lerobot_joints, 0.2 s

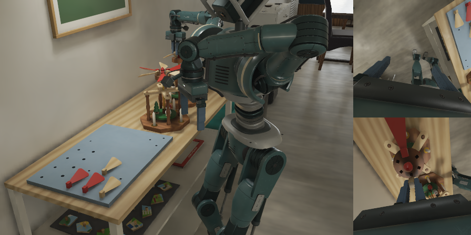R joints 73 127 -86 58 -72 88 75, -4 -768 1073, 6 4 -100, -60 80 -1, 14. L joints -17 127 33 127 -55 77 -131, 329 256 1158, 0 0 -100, 0 -100 0, 110. Torso joints 464. Base. Camera 707 1144 1613, -31 -85 -42, -93 36 -3
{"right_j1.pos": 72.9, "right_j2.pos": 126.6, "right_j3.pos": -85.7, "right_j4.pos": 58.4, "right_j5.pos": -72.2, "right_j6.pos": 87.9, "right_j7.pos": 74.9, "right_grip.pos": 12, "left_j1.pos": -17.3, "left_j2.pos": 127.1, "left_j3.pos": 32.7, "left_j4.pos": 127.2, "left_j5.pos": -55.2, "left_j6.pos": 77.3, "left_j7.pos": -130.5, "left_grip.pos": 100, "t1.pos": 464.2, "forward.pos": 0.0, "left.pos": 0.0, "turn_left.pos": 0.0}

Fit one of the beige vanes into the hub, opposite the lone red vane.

{"right_j1.pos": 73.3, "right_j2.pos": 126.1, "right_j3.pos": -86.4, "right_j4.pos": 56.8, "right_j5.pos": -72.2, "right_j6.pos": 87.7, "right_j7.pos": 73.8, "right_grip.pos": 0, "left_j1.pos": -17.3, "left_j2.pos": 127.1, "left_j3.pos": 32.7, "left_j4.pos": 127.2, "left_j5.pos": -55.2, "left_j6.pos": 77.3, "left_j7.pos": -130.5, "left_grip.pos": 100, "t1.pos": 464.2, "forward.pos": 0.1, "left.pos": 0.0, "turn_left.pos": 0.0}
